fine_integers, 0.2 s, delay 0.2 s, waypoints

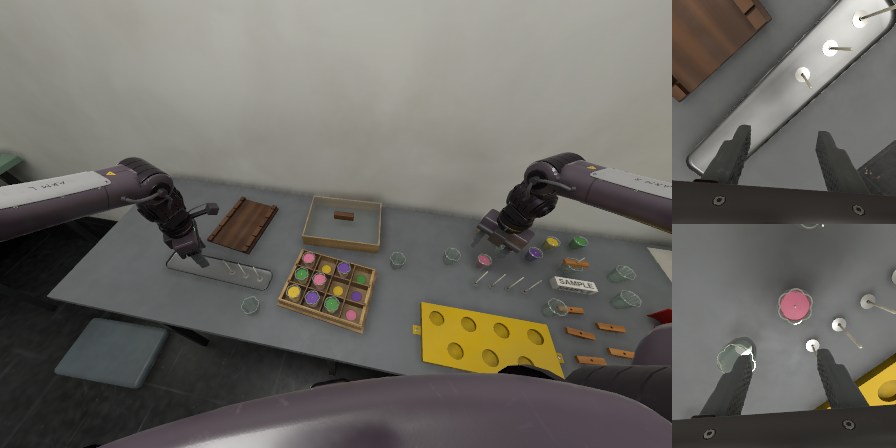R 435 -499 969, 0 1 -100, -84 -54 0, 58. L 545 310 969, 0 0 -100, -95 -31 0, 58. Base. Head -9 52. Camera 131 -13 1567, 61 -9 -79, -15 -99 0
43458,-49897,96919,-27550,14979,68,5759,54487,31035,96949,25418,-18395,3,5760,0,0,0,-1526,9005

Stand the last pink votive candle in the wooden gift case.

44066,-53835,96919,-27584,14968,-12,5759,54448,31030,96982,25500,-18456,61,5761,7,0,0,-1512,9001
